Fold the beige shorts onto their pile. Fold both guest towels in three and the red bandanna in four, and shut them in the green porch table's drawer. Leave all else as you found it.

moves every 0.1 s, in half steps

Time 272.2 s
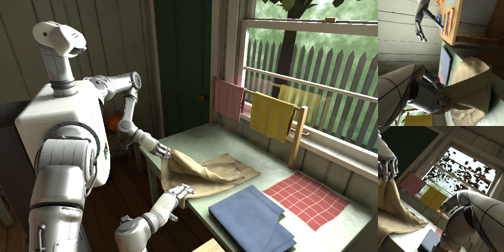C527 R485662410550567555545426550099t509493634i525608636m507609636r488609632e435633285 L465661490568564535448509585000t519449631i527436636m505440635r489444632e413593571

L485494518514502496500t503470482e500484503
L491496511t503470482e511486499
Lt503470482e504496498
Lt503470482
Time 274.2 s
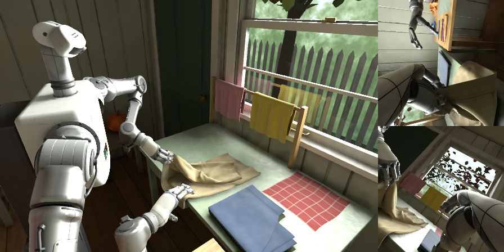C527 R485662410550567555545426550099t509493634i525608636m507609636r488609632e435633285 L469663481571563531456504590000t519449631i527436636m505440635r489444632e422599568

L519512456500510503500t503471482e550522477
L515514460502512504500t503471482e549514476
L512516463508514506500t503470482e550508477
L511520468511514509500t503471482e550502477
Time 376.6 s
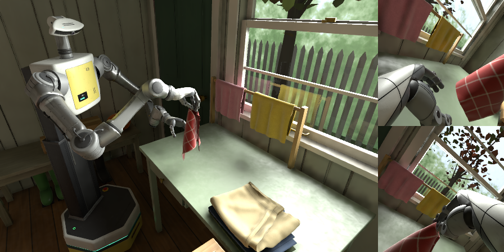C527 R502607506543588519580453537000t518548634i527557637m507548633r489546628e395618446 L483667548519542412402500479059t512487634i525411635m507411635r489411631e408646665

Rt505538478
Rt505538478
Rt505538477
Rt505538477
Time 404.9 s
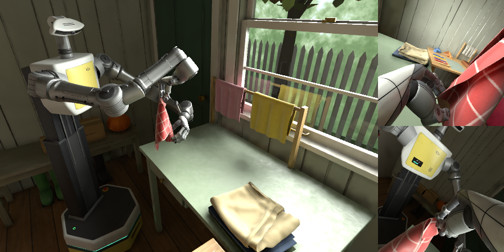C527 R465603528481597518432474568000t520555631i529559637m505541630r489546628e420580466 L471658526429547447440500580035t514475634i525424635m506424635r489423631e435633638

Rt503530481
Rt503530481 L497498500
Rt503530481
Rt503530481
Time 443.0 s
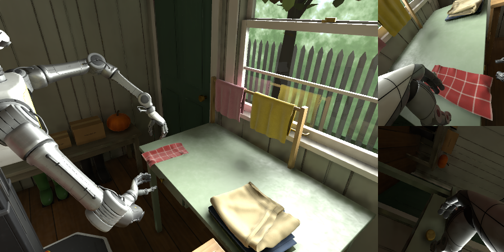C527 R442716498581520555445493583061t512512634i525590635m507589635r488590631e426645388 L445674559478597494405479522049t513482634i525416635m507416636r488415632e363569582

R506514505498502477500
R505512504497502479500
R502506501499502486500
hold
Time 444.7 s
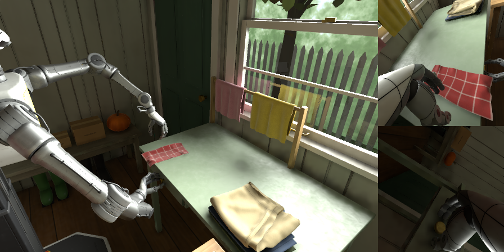C527 R453719505584510554446500584047t514521634i525583635m507585635r488585631e426647399 L445674559478597494405479522049t513482634i525416635m507416636r488415632e363569582

R500498500t500497500i500501500
R498498499
hold
Rt500502500i500498500m500498500r500498500
Rt500501500i500499500m500499500r500496500
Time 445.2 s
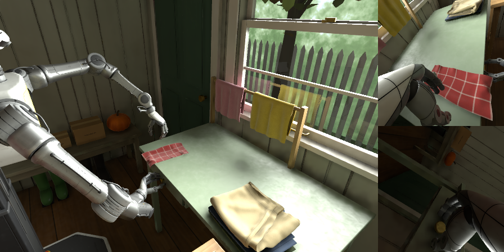C527 R453719505584510554446500584050t513518634i525584635m506584635r488584631e426647399 L445674559478597494405479522049t513482634i525416635m507416636r488415632e363569582

Rt501509499i500495499m500498499
Rt500501500i500499500m500499500r500499500
Rt500503500i500498500m500499500
Rt500511499i500494500m500496500
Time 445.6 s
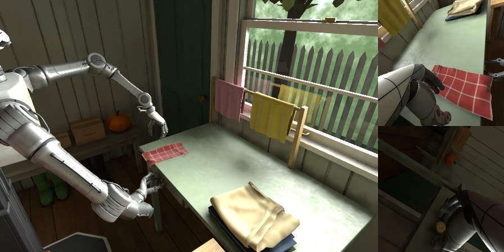C527 R453719505584510554446500584043t514522634i525581635m506582635r488582631e426647399 L445674559478597494405479522049t513482634i525416635m507416636r488415632e363569582

Rt500501500i500498500m500498500r500498500
Rt500498500r500496500
Rt500504500i500497500m500498500r500492500
Rt500500501i500499500m500499500r500499500
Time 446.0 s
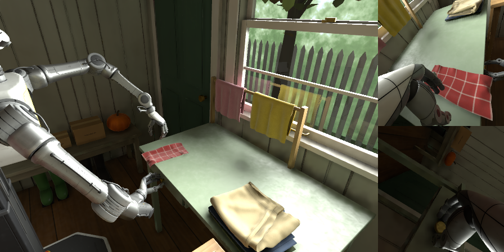C527 R453719505584510554446500584035t515527634i525577635m506579635r488576631e426647399 L445674559478597494405479522049t513482634i525416635m507416636r488415632e363569582

Rt500502500i500496500m500496500r500498500
Rt500501500i500497500m500496500r500498500
Rt500501500m500496500
Rt501511498i500495499
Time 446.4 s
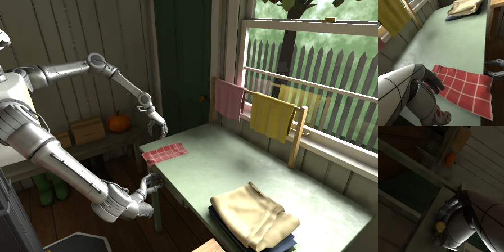C527 R453719505584510554446500584030t515528634i525573635m506575635r488574631e426647399 L445674559478597494405479522049t513482634i525416635m507416636r488415632e363569582

Rt502522494i499489497m500496499r500496500
Rt500498500i500499500m500498500r500497500
Rt499497501i500504502r500497500
Rt500508498i500498500m500498500r500497500
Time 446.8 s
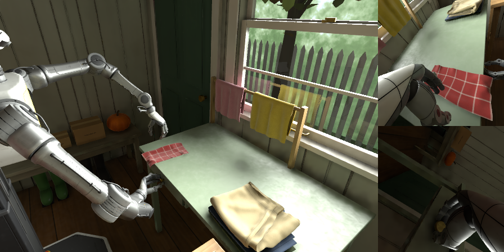C527 R453719505584510554446500584026t515530634i524572635m506573635r488571631e426647399 L445674559478597494405479522049t513482634i525416635m507416636r488415632e363569582

Rt502522494i499489497m500495499r500499500
Rt502526491i499487496m500494498r500498500
Rt503528489i499488496m500493497
Rt504535484i498484494m500490496
Rt504535484m500489496
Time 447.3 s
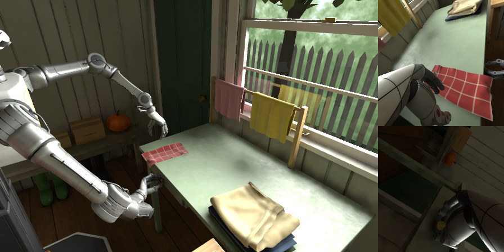C527 R453719504584510554446500584018t516535633i525566634m507572635r488568631e426647399 L445674559478597494405479522049t513482634i525416635m507416636r488415632e363569582

Rt504536483i497482493m499486495r500497500
Rt504537483i498481493
Rt504537483
Rt504537482
Rt504537482i496485494
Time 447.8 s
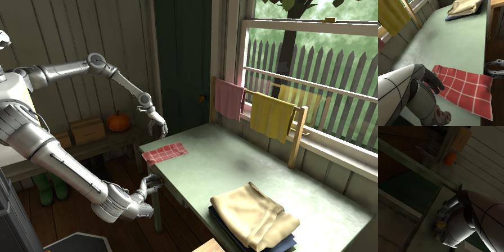C527 R453719504584510554446501584015t516536633i526562633m505572635r488565631e426647398 L445674559478597494405479522049t513482634i525416635m507416636r488415632e363569582

Rt504536482i496487494m501485494
Rt504536483
Rt503534484
Rt503534484m500484494
Rt503534483
Rt503534483i498488495
Rt503534483
Rt503534483
Rt503534483
Rt503534483m499484493
R496490505t503534483
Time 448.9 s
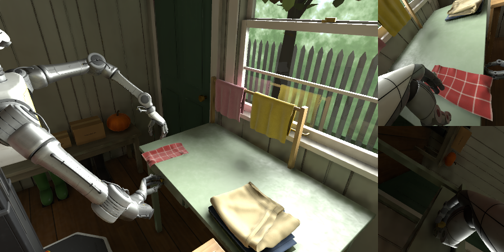C527 R453719504584511554446500584013t517538633i524562633m506572635r488565631e426647399 L445674559478597494405479522049t513482634i525416635m507416636r488415632e363569582

R495490503t503534483
R492490504t502533484
R489490501t502533484
R487490500t502533484i498489496m500483493
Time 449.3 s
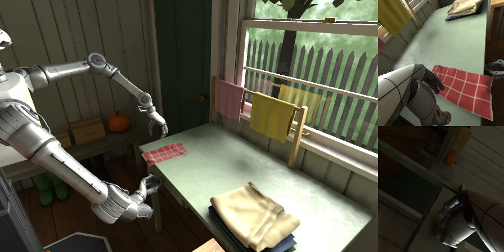C527 R452720503584511554446501584012t517539632i524561633m505572635r488565631e426647398 L445674559478597494405479522049t513482634i525416635m507416636r488415632e363569582

R486490498t502533484
R486490498t502533484
R486490498t502532484
R484490497t501532484
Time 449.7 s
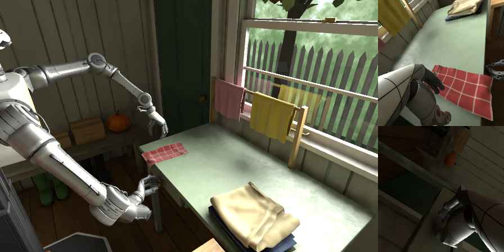C527 R450720502584511554446501584011t517539632i524561633m505572635r488565631e425648396 L445674559478597494405479522049t513482634i525416635m507416636r488415632e363569582

R478490495t501532484m501483492
R475490492t501532484
R472490490t501532484
R472490490t501532484i499490496
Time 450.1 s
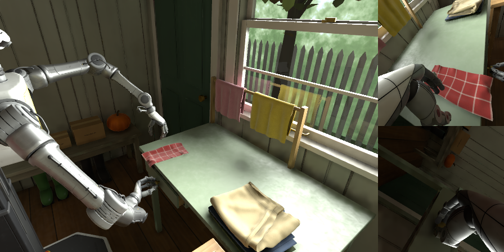C527 R446720500584511554446500584011t517539632i524561633m507572635r488565631e424648393 L445674559478597494405479522049t513482634i525416635m507416636r488415632e363569582

R471490488t501532484
R469490487t501532484
R466490487t501532484i498492496
R466490487t500532484
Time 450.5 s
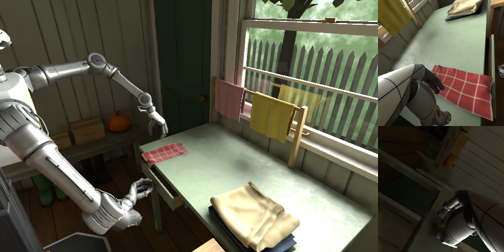C527 R440720496584511554446500584011t517539632i524560633m507572635r488565631e422649389 L445674559478597494405479522049t513482634i525416635m507416636r488415632e363569582

R465490486t500532484
R465490486t500532484
R465490486t500532484
R465490486t500532484
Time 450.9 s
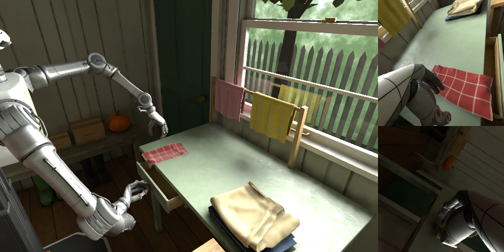C527 R434720492584511554446500584011t517539632i524560633m507572635r488565631e419650385 L445674559478597494405479522049t513482634i525416635m507416636r488415632e363569582

R466490487t500532484
R466490487t500532484i499493497
R466490487t500532484m499483492
R468490489t500532484
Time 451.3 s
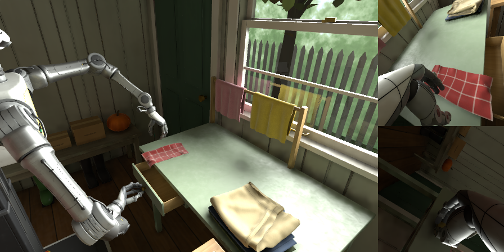C527 R428720488584511554446500584011t517539632i525559633m507572634r488565631e416651381 L445674559478597494405479522049t513482634i525416635m507416636r488415632e363569582

R468490489t500532484
R469490490t500532484
R471490491t500532484m499482492
R474490494t500532484
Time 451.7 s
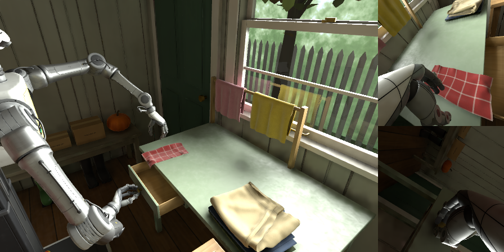C527 R423720484584511554446501584010t517539632i525559632m506571634r488565631e414651378 L445674559478597494405479522049t513482634i525416635m507416636r488415632e363569582

R477490494t500532484i498494498
R478490495t499532484e500500500
R481490497t499531485
R491496498t502522488i498484493m500496500r500497500
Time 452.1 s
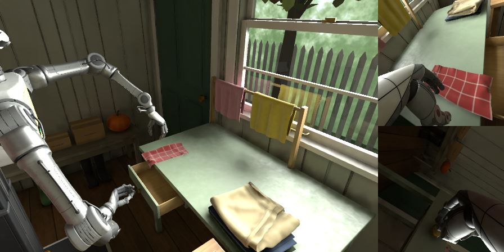C527 R419719483584510554446500584000t520555626i524563634m506555628r488565631e413651377 L444674559478597494405479522049t513482634i525416635m507416636r488415632e363569582

Rt501518490i498481492m500501503r500496500
Rt497484508i501502502m501509507r500497500
Rt497487508i501500502m501505506r500496500
Rt498490506i500498501m501502504r500495500
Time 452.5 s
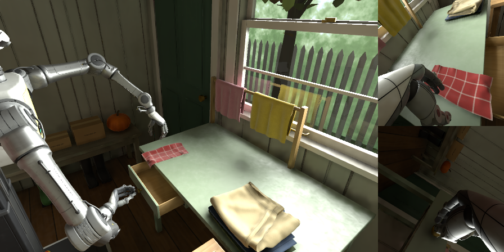C527 R419719483584510554446500584003t517544634i525563636m507562635r488560632e413652377 L445674559478597494405479522049t513482634i525416635m507416636r488415632e363570582

Rt500500502i500495500m500496501r500495500
Ri500494500m500494500r500496500
Rt499496500i500501500m500501500r500505500
Rt499494500m500504500r500507500
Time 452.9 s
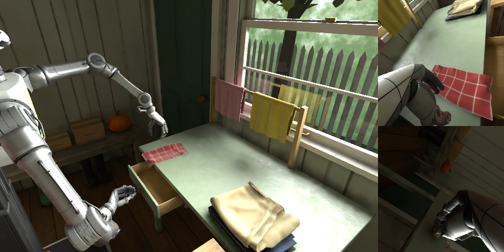C527 R419719483584510554446500584000t517543634i525559636m507559636r488559631e413652377 L445674559478597494405479522049t513482634i525416635m507416636r488415632e363570582

Ri500504500
hold
Ri500501500
hold
Rt500499500m500501500
Rt499496500i500504500m500504500r500503500
hold
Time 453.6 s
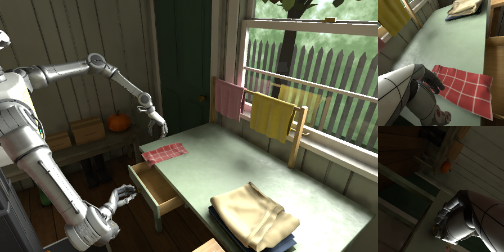C527 R419719483584510554446500584010t516538635i525563636m507564636r488564632e413652377 L445674559478597494405479522049t513482634i525416635m507416636r488415632e363570582

hold
Rr500501500
hold
Rt500499500r500501500
R500496500t499496500i500503500m500503500r500504500
hold
